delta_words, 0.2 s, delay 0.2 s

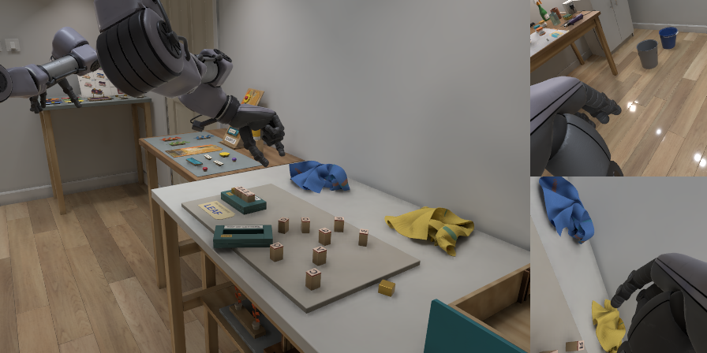R 21 269 942, 53 81 -25, 64 -18 75, 34, tips 15 13 124, 23 80 126, 5 44 74, -11 40 67, -27 38 60. L -642 217 1319, 5 95 30, 100 -5 -2, 96, tips 15 12 123, 26 -105 124, 5 -106 125, -16 -106 122, -40 -102 103. Base. Camera 458, 0 32 95, 100 0 0

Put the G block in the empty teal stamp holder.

R right 11 down 24 near 32 tipnear 3 cw 2 tipright 3 open 1t500499500i500500500m500500500r500500500l500501500 L right 0 tipaway 0 B500500500
